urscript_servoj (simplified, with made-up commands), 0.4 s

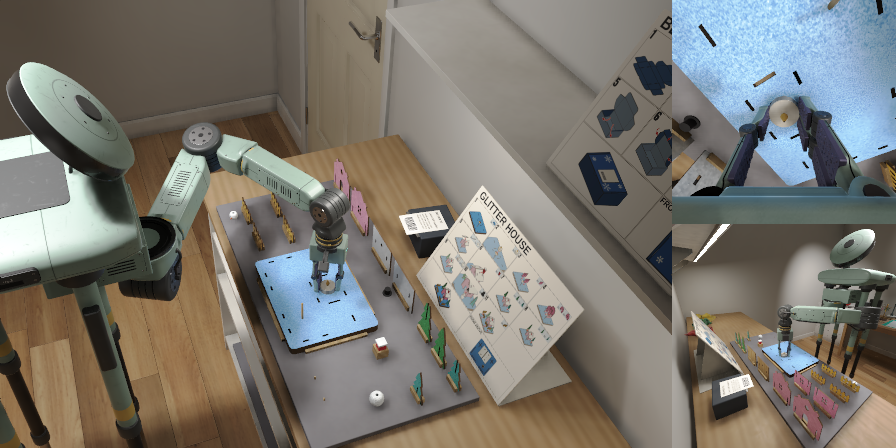R joints -61 103 86 121 77 87 61, 634 -1 60, 0 1 -100, -86 51 1, 36. Torso joints 618. Base. Camera 173 -1180 1405, 28 69 -67, 93 -36 2
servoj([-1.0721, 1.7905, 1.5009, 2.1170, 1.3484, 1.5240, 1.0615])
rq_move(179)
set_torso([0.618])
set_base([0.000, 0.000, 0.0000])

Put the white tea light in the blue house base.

servoj([-1.0713, 1.7864, 1.5070, 2.1175, 1.3553, 1.5195, 1.0612])
rq_move(198)
